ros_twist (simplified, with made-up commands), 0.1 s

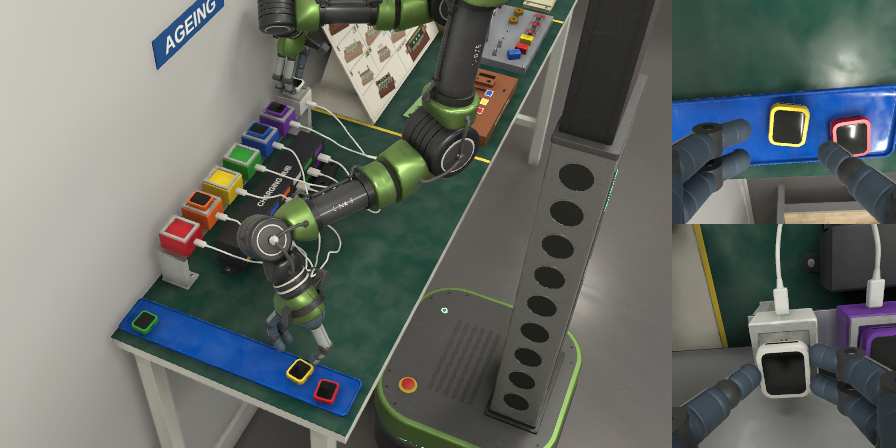R 524 -9 158, 6 -4 -100, 1 100 -4, 32, tips 0 -25 146, 12 25 147, -12 25 146. L 221 566 69, 1 7 -100, -99 16 0, 46, tips 0 32 145, 12 -31 147, -12 -31 146. Base. Camera -214 1330 1292, 30 -63 -72, -90 -43 0

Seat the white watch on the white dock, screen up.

right_twist: {linear: {x: 0.000, y: 0.000, z: 0.000}, angular: {x: 0.00, y: 0.00, z: 0.00}}
right_gripper: {position: 0.018}
right_thumb: {thumb_x: 0.000, thumb_y: 0.000, thumb_z: 0.000}
right_index: {index_x: 0.000, index_y: 0.000, index_z: 0.000}
right_middle: {middle_x: 0.000, middle_y: 0.000, middle_z: 0.000}
left_twist: {linear: {x: 0.005, y: 0.005, z: -0.015}, angular: {x: 0.00, y: 0.00, z: 0.00}}
left_gripper: {position: 0.046}
left_thumb: {thumb_x: 0.000, thumb_y: 0.000, thumb_z: 0.000}
left_index: {index_x: 0.000, index_y: 0.000, index_z: 0.000}
left_middle: {middle_x: 0.000, middle_y: 0.000, middle_z: 0.000}
cmd_vel: {linear: {x: 0.000, y: 0.000}, angular: {z: 0.00}}
